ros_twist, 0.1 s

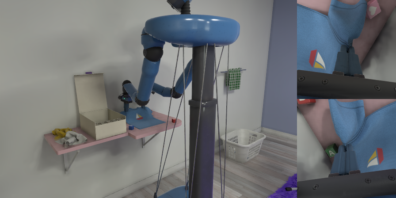R 615 -68 94, 12 0 -99, -98 17 -12, 4. L 613 110 95, 13 0 -99, 98 18 12, 4. Base. Camera -892 1002 556, 78 -59 -21, -60 -80 -1

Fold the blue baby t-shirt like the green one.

right_twist: {linear: {x: 0.009, y: -0.027, z: 0.141}, angular: {x: -0.02, y: -0.36, z: 0.01}}
right_gripper: {position: 0.004}
left_twist: {linear: {x: 0.008, y: -0.031, z: 0.140}, angular: {x: 0.01, y: -0.34, z: 0.00}}
left_gripper: {position: 0.004}
cmd_vel: {linear: {x: 0.000, y: 0.000}, angular: {z: 0.00}}
